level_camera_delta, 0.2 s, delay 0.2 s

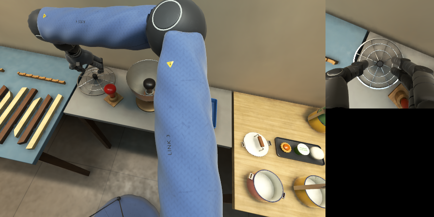R -332 682 583, 0 95 32, 99 -4 13, 58, tips 0 -41 176, 15 39 178, -15 41 178. Base. Camera 779, 5 88 47, 100 -6 0

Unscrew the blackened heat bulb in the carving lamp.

R501417500495572522512t500494500i500507500m500505500 B500500500
